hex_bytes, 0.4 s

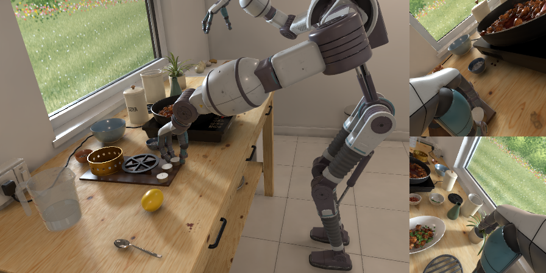R 55 247 1961, 0 100 0, -96 1 -29, 119, tips 21 -14 152, 30 130 154, 6 130 155. L -157 550 1009, 0 100 0, 79 0 -62, 32, tips 22 -32 154, 30 -84 155, 6 -84 155. Base. Camera 1461, -4 43 90, 100 10 0

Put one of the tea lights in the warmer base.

800800800800800800000800800800800800800800800800801800735800800800DF980F76C7DD80182C7E87FF7F17F7800800800
